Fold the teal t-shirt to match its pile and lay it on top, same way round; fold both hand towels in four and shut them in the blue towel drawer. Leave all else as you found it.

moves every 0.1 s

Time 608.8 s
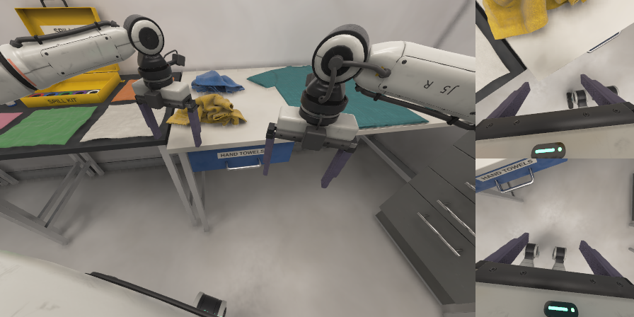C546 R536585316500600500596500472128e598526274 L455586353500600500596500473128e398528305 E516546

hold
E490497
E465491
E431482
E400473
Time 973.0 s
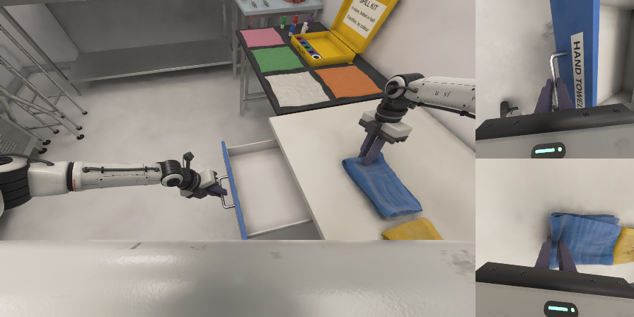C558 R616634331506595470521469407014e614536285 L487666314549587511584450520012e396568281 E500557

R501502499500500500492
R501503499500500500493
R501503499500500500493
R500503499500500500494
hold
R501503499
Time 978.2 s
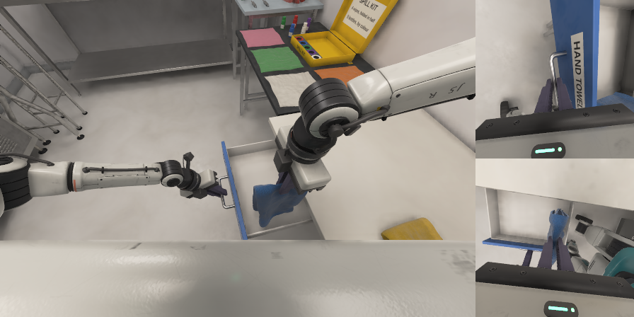C558 R531607295500600500522500402010e600511291 L487667314549587511584450520012e396568281 E500557

hold
hold
hold
hold
hold
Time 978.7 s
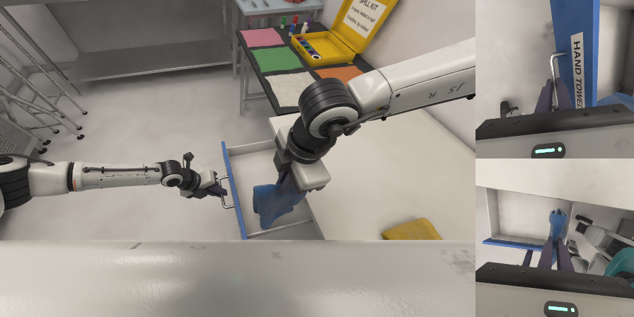C558 R531607295500600500522500402010e600511291 L487667314549587511584450520012e396568281 E500557

hold
hold
hold
hold
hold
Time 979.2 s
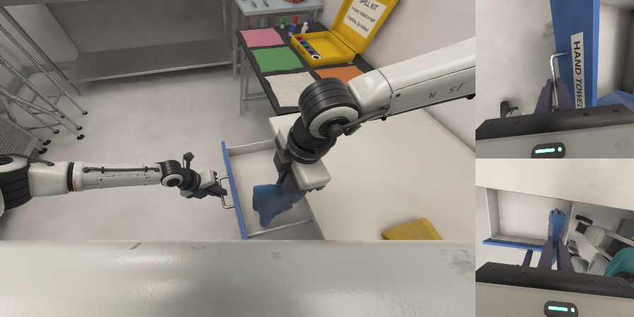C558 R531607295500600500522500402010e600511291 L487667314549587511584450520012e396568281 E500557

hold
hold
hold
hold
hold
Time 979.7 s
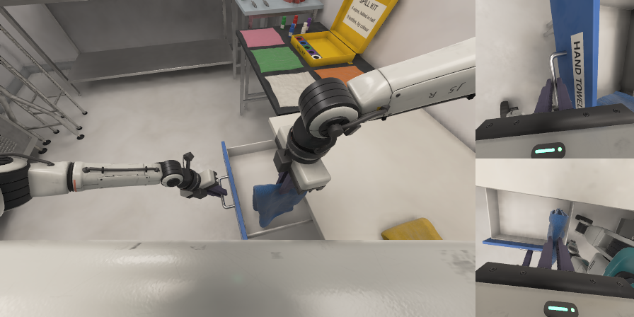C558 R531607295500600500522500402010e600511291 L487667314549587511584450520012e396568281 E500557

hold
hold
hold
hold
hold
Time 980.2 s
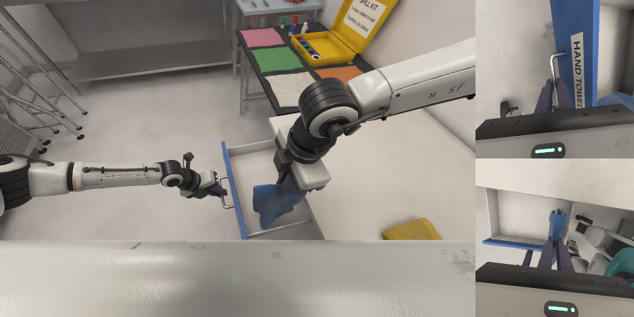C558 R531607295500600500522500402010e600511291 L487667314549587511584450520012e396568281 E500557

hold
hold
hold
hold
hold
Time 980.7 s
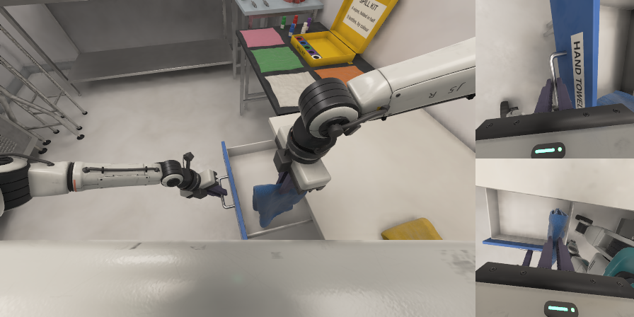C558 R531607295500600500522500402010e600511291 L487667314549587511584450520012e396568281 E500557

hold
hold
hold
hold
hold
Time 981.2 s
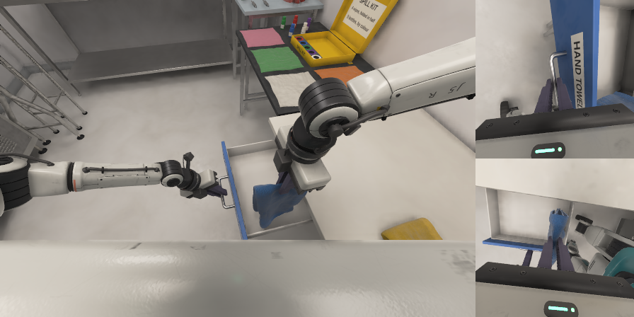C558 R531607295500600500522500402010e600511291 L487667314549587511584450520012e396568281 E500557

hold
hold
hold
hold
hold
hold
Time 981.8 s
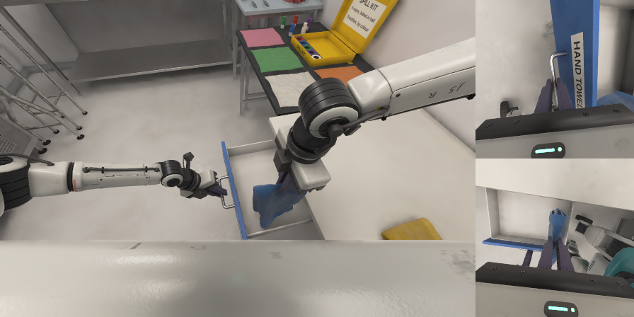C558 R531607295500600500522500402010e600511291 L487667314549587511584450520012e396568281 E500557

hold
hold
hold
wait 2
R497512504498500499500
R494524507496500499500
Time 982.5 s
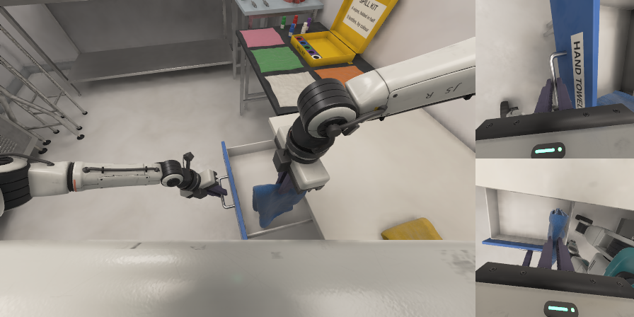C558 R530609296500600499522499402010e599512292 L487667314549587511584450520012e396568281 E500557

R493528510495500499500
R494526513494500499500
R495524516494500499500
R496522518494500499500
R496521520494500499500
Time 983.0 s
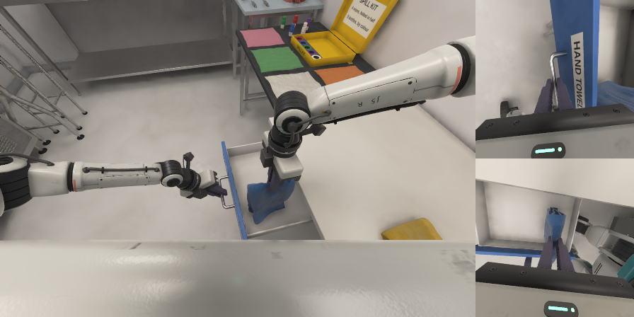C558 R527623303503599487522487403010e592523298 L487667314549587511584450520012e396568281 E500557

R496522520494500498500
R496522520495500499500
R495522520497500499500
R496522520497500499500
R496522520497500499500
